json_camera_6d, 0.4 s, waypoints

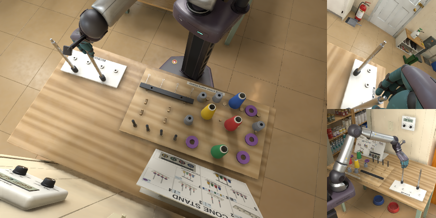R -301 -226 746, -1 34 94, -80 -57 19, 18, tips 15 30 124, 21 63 125, 3 63 126, -13 62 122, -27 64 109. Base. Camera 871, 2 -34 -94
{"arm": {"position": [-0.301, -0.226, 0.746], "rotation": [-0.602, 0.748, -0.280, -0.799, -0.570, 0.193], "gripper": 0.018, "thumb": [0.015, 0.030, 0.124], "index": [0.021, 0.063, 0.125], "middle": [0.003, 0.063, 0.126], "ring": [-0.013, 0.062, 0.122], "little": [-0.027, 0.064, 0.109]}, "base": [0.000, 0.000, 0.000]}

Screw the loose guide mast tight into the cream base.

{"arm": {"position": [-0.297, -0.225, 0.746], "rotation": [0.304, 0.900, -0.313, -0.953, 0.280, -0.118], "gripper": 0.016, "thumb": [0.015, 0.030, 0.124], "index": [0.021, 0.063, 0.125], "middle": [0.003, 0.062, 0.126], "ring": [-0.013, 0.063, 0.122], "little": [-0.027, 0.064, 0.109]}, "base": [0.000, 0.000, 0.000]}
